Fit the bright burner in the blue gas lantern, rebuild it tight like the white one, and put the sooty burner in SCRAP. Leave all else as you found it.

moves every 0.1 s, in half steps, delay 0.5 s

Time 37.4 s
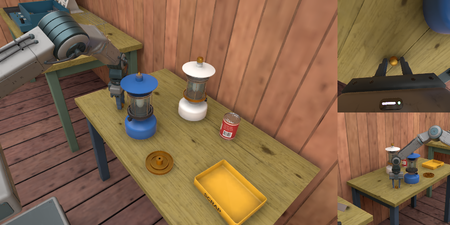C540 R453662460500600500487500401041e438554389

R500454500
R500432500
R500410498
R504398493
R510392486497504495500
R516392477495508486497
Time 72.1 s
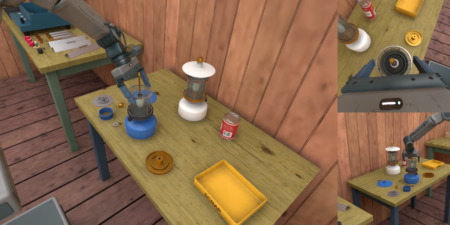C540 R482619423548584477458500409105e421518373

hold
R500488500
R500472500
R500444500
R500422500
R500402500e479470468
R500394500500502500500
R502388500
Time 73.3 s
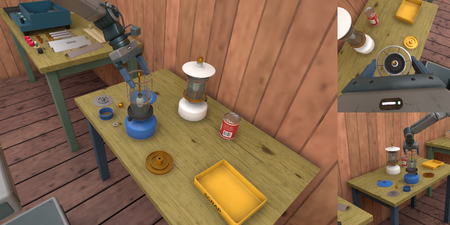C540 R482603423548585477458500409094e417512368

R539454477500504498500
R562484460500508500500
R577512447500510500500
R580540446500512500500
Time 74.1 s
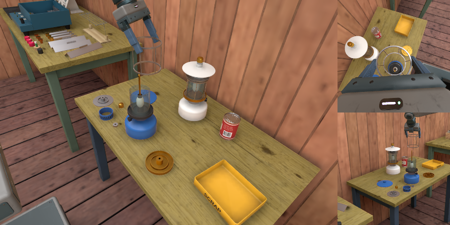C540 R492570417547585475454500411094e412507361

R548592465500510500500e549540502
R548592465500510500500
R548592467500510500500
R547592469500510500500
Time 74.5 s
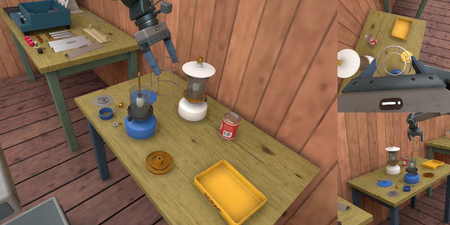C540 R505582408545585471447499415094e421512361

R548592467500512500500
R548592465500512500500
R548590467500510500500
R545590470500510498500
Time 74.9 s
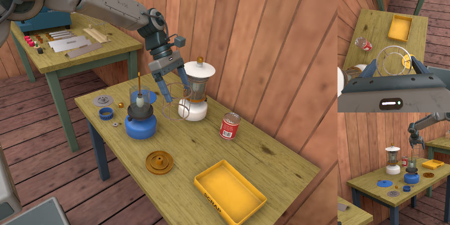C540 R517604399543584467439500420094e431521362

R538584472500510498500
R525570484
R513554491
R502536499
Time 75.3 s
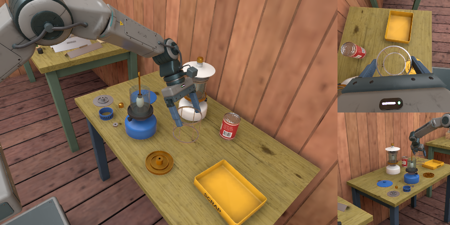C540 R526621393540584464434499425094e441533364

R500522500
hold
R500502500
hold
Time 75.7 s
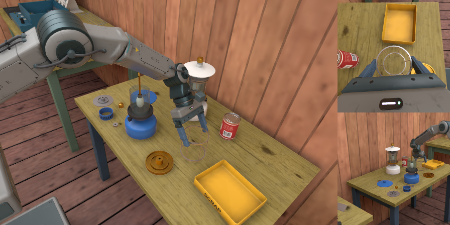C540 R534640388538584462429500430094e449546366

hold
R500502500500500500516
hold
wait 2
R500492500
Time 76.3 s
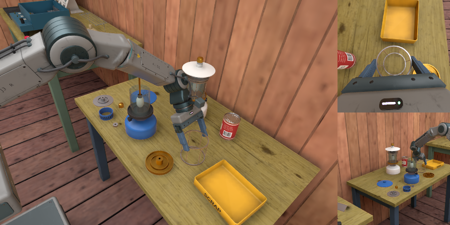C540 R534644388538584462429500430094e451550367

R500482500
R493462504
R483440512500498500500
R470420521500492500485
R457412530500488500500e462430486
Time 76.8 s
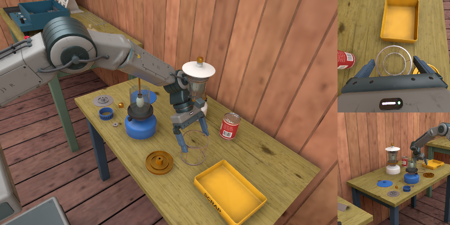C540 R534645388538584462429500430110e451550367

R450412535500486500500
R445414538500486500500
R438420542500486502500
R432428547500486502500
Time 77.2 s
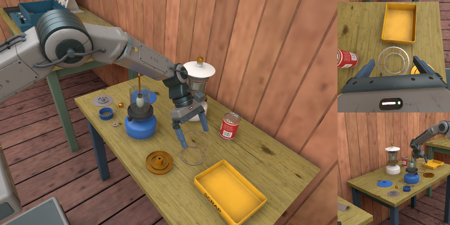C540 R533637389538584462429500429110e448545366

R426442549500486500500
R418456556500486500500
R413468556500486500500
R411480560500486502500
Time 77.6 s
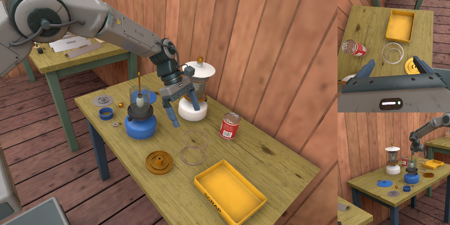C540 R523619396542584466437500422110e439530364

R411488560500486502500
R415496557500486500500
R431508544500488500500
R453522529
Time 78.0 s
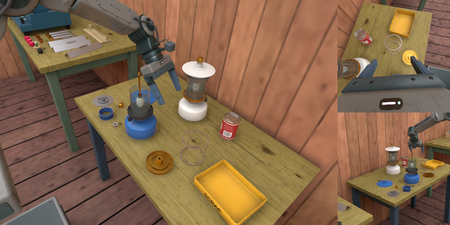C540 R507606406545584471446500416095e428519364

R478534515501498502500
R495534505
R502522499500500500500
R502510499
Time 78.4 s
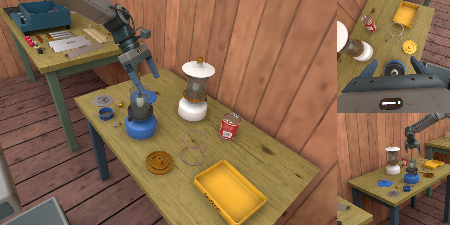C540 R488603418548584475455500411095e418513367

hold
hold
hold
hold
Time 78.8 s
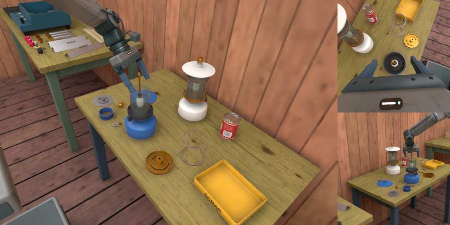C540 R482608423548585477458500409095e417514370

R500512500
R500526498
R502540499
R502542499e518518509
R500530500
R500516500
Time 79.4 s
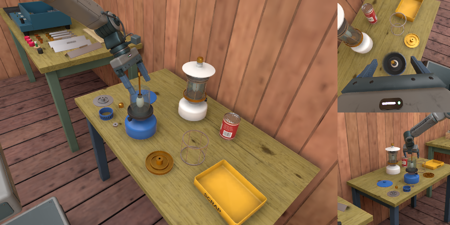C540 R482610422549584477458500409095e418514370

hold
hold
R500498500500500500478
hold
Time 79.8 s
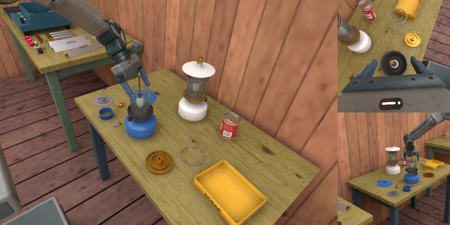C540 R483616422549584477458500409095e420517372

hold
R500500500
hold
R500500500500500500495
